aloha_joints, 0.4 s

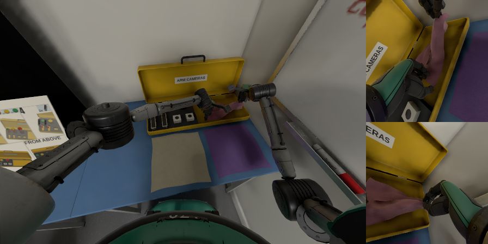R joints 26 17 -5 95 1 -68 23, 617 -305 875, 21 -6 -98, 94 -27 22, 0, tips 15 44 122, 20 56 125, 4 55 124, -13 52 121, -27 54 109. L joints 73 -3 -90 54 46 -49 42, 578 -138 795, -2 2 -100, -89 46 3, 27, tips 15 -26 125, 21 -68 126, 4 -68 126, -12 -68 122, -28 -71 110. Torso joints 267. Base. Head 0 46. Camera 123 0 1314, 62 0 -78, 0 -100 0
[1.266, -0.049, -1.565, 0.934, 0.808, -0.852, 0.736, 0.28, 0.015, -0.026, 0.125, 0.021, -0.068, 0.126, 0.004, -0.068, 0.126, -0.012, -0.068, 0.122, -0.028, -0.071, 0.110, 0.455, 0.304, -0.084, 1.664, 0.020, -1.180, 0.400, 0.00, 0.015, 0.044, 0.122, 0.020, 0.056, 0.125, 0.004, 0.055, 0.124, -0.013, 0.052, 0.121, -0.027, 0.054, 0.109, 0.267, 0.000, 0.000, 0.000, 0.000, 0.802]

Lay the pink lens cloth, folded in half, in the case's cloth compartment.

[1.263, -0.090, -1.542, 0.845, 0.920, -0.816, 0.534, 0.36, 0.015, -0.022, 0.125, 0.021, -0.072, 0.126, 0.004, -0.072, 0.126, -0.012, -0.071, 0.122, -0.028, -0.074, 0.110, 0.449, 0.295, -0.092, 1.671, 0.005, -1.182, 0.410, 0.00, 0.017, 0.058, 0.116, 0.020, 0.046, 0.121, 0.004, 0.053, 0.123, -0.013, 0.052, 0.121, -0.027, 0.054, 0.109, 0.267, 0.000, 0.000, 0.000, 0.001, 0.801]
